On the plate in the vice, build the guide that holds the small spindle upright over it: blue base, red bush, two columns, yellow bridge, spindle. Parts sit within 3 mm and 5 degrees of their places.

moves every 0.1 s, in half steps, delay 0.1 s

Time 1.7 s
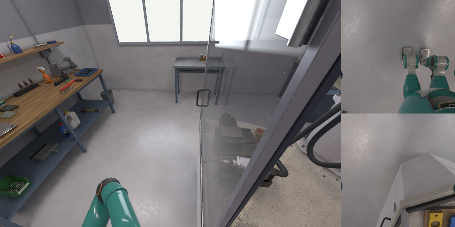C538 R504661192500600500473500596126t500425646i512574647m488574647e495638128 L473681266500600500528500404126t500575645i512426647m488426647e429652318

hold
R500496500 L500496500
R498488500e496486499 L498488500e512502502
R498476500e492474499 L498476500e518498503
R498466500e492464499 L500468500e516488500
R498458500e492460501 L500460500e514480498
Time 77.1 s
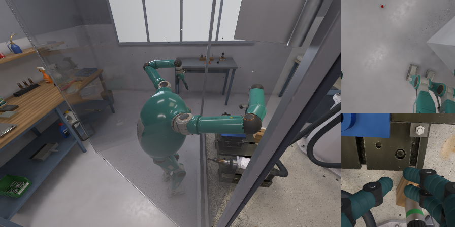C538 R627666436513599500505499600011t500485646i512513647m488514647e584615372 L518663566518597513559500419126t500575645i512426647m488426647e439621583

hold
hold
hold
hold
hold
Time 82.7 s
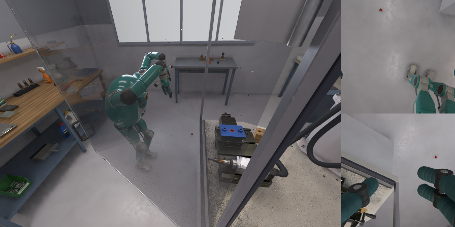C538 R488639485518598509456500590045t500468646i512530647m488531647e435605423 L484663608522597500501500400126t500575645i512426647m488426647e429621668

B502506503
B502509505
B502511506
B503513507
B504515508
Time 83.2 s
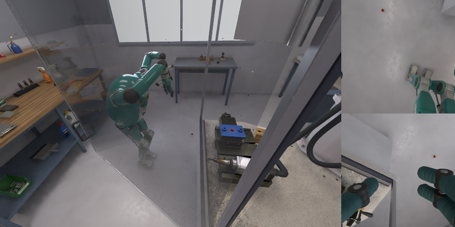C538 R491639489518598509455500589045t500468646i512530647m488531647e439605427 L485663612522597501503500400126t500575645i512426647m488426647e429621672

B504518509
B504519510
B505521512
B506523513
B506525513
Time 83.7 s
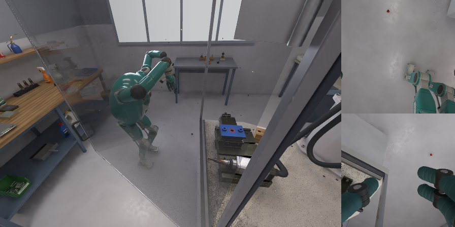C538 R497639502517598510452500588045t500468646i512530647m488531647e448605438 L487663625522597501506500400126t500575645i512426647m488426647e429621682

B506526514
B507528516
B507530517
B507531517
R502500502 B508533517
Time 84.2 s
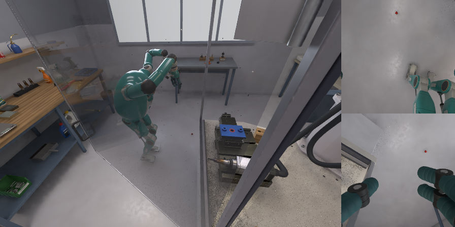C538 R506639519517598511447500585045t500468646i512530647m488531647e461604454 L489663641522597502511500401126t500575645i512426647m488426647e428621697

B508534518
B508535519
B508536520
B509537520
B509537520
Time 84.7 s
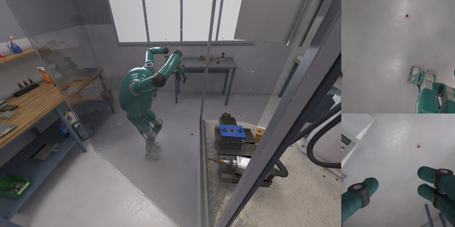C538 R517639546516598512441500581045t500468646i512530647m488531647e476605477 L491663667522597504519500402126t500575645i512426647m488426647e426621716

B509539521
B509539522
B509540522
B509540522
B510540522
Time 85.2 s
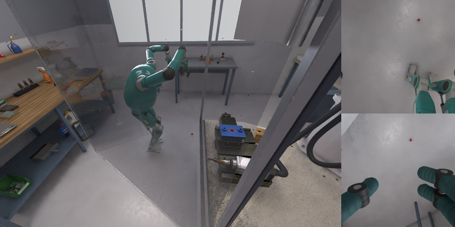C538 R527639576515598513435500576045t500468646i512530647m488531647e491604503 L491663693522597506527500404126t500575645i512426647m488426647e422621737

B510540522
B509541522
B509541522
B509540522
B509540522
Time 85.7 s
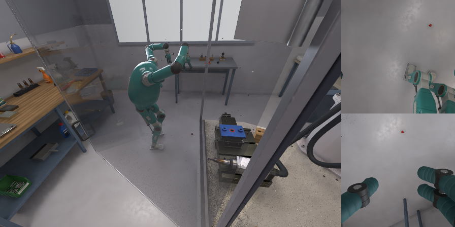C538 R534639603514598514429500570045t500468646i512530647m488531647e505605531 L489663718521597507534500406126t500575645i512426647m488426647e417621759

B509539521
B510539521
B509538520
B509537520
B508536520
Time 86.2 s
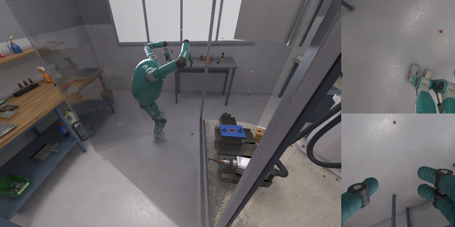C538 R539639637513598515423500564045t500468646i512530647m488531647e516604560 L484663748520597509542500409126t500575645i512426647m488426647e409621779

B508535519
B508534518
B508532518
B507531517
B507530516
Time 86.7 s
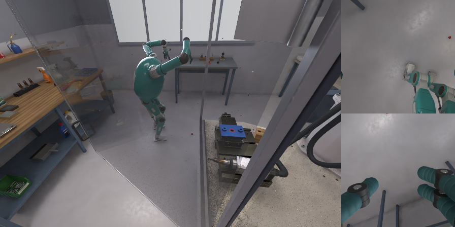C538 R541639662512598516419500559045t500468646i512530647m488531647e523604585 L479663769520597511548500412126t500575645i512426647m488426647e401621797

B507528516
B506526515
B506525514
B506524512
B505521511
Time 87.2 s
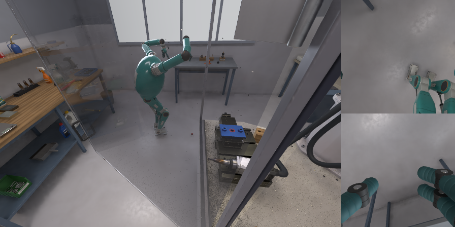C538 R541639687510598517415500553045t500468646i512530647m488531647e528605607 L472663789519597512554500416126t500575645i512426647m488426647e394621811

B504519510
B504517510
B504516509
B504513507
B503511506
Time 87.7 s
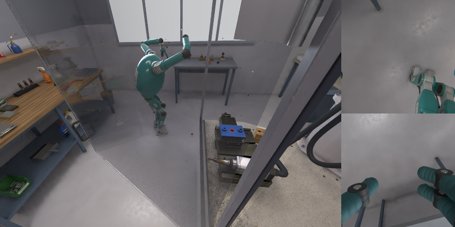C538 R540639702510598517413500550045t500468646i512530647m488531647e530604621 L467663801518597513557500418126t500575645i512426647m488426647e388621820

B502509505
B501507504
B501504502
hold
B504500503
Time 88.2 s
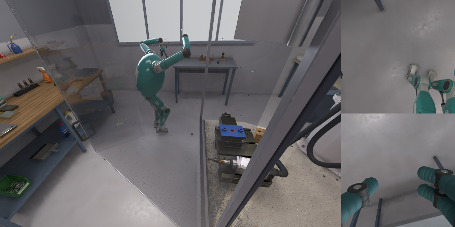C538 R539639708510598517413500548045t500468646i512530647m488531647e531604627 L465663807518597513558500419126t500575645i512426647m488426647e386621824

B514500512
B527500523
B540499534
B551499543
B558499548
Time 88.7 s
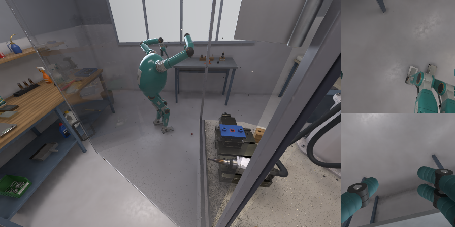C538 R546639715509598518410500544045t500468646i512530647m488531647e546604637 L467663810518597514562500422126t500575645i512426647m488426647e388621824

B561500551
B561500552
B558500549
B552499544
B542499536
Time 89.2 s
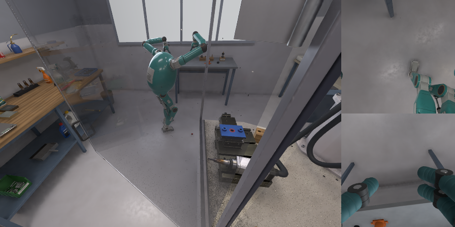C538 R573639752505598519403500525045t500468646i512530647m488531647e585604671 L477663828514597517577500436126t500575645i512426647m488426647e395621825

B531499527
B518500516
hold
hold
hold
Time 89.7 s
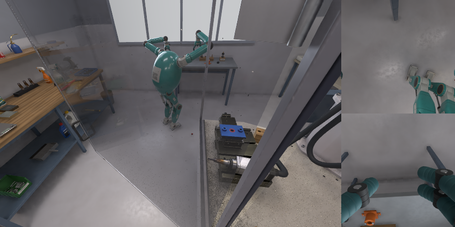C538 R582640769503598519401500516045t500468646i512530647m488531647e601604690 L479664837513598518582500443126t500575645i512426647m488426647e398621826

hold
hold
hold
hold
hold
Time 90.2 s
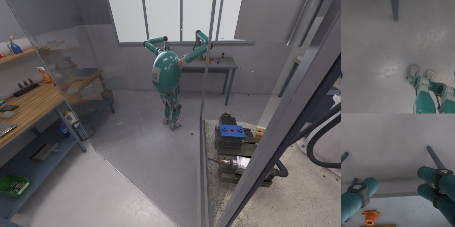C538 R582639768503598520401500517045t500468646i512530647m488531647e600605689 L479663836513598518582500443126t500575645i512426647m488426647e398621826

hold
hold
R500502500 L500502500
R500508500e505512505 L500506500
R502516502e514530512 L500514500e501502492
R502524502498500502500e520544517 L502522500498500502500e502504488
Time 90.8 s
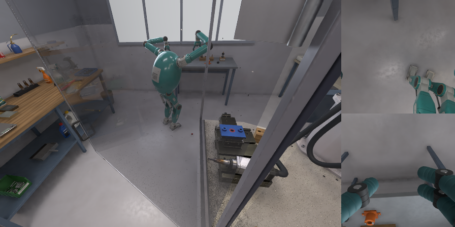C538 R582640768503598520401500517045t500468646i512530647m488531647e601605689 L479664836513597518582500443126t500575645i512426647m488426647e398622826

R502526500e520550517 L502526502e499504476
R502534500e520556517 L500532500e496498459
R500536500500500500500e520560517 L498536500e498488441
R498538500e520562519 L500540500e503484436
R498546500e520566517 L502546500e508502455
